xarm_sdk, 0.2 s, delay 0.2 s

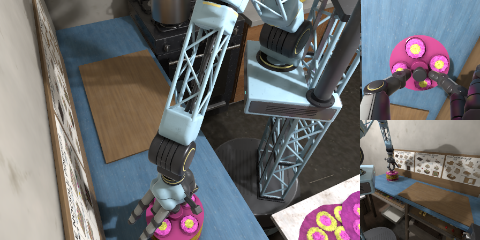R 368 578 177, 1 0 -100, 72 70 0, 39, tips 0 -32 176, 30 124 158, 0 30 178, -30 124 158. Base. Camera 294 915 947, 11 -66 -75, -99 -15 -1
arm.set_servo_cartesian([367.7, 578.4, 176.7, 179.8, 0.2, 134.2])
arm.set_gripper_position(219)
arm.move_thumb(0.0, -32.4, 175.9)
arm.move_index(30.3, 123.8, 157.8)
arm.move_middle(0.0, 30.1, 177.8)
arm.move_ring(-30.3, 123.9, 157.5)
base.move(0.0, 0.0, 0.0)

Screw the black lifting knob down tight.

arm.set_servo_cartesian([367.4, 578.0, 176.7, 180.0, -0.1, 181.4])
arm.set_gripper_position(220)
arm.move_thumb(0.0, -32.5, 175.8)
arm.move_index(30.3, 124.3, 157.6)
arm.move_middle(0.0, 29.5, 177.7)
arm.move_ring(-30.3, 124.7, 156.7)
base.move(0.0, 0.1, 0.0)
